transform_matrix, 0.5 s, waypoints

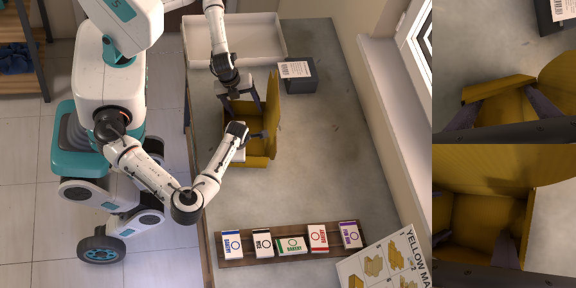R 458 -128 16, 17 32 -93, -5 -94 -33, 0. L 490 31 47, 40 -4 -92, 91 -6 40, 91. Base. Camera 203 -1147 1613, 9 55 -83, 100 -5 7
right matrix: 0.985 -0.047 0.166 0.458 -0.100 -0.941 0.323 -0.128 0.141 -0.335 -0.932 0.016; gripper: 0.000
left matrix: 0.073 0.914 0.399 0.490 0.997 -0.064 -0.036 0.031 -0.007 0.401 -0.916 0.047; gripper: 0.091
base: 0.000 0.000 0.000

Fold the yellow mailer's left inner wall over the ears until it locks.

right matrix: 0.987 -0.053 0.155 0.458 -0.095 -0.956 0.278 -0.138 0.133 -0.289 -0.948 -0.006
left matrix: 0.087 0.912 0.402 0.493 0.996 -0.094 -0.004 0.045 0.034 0.400 -0.916 0.049; gripper: 0.092
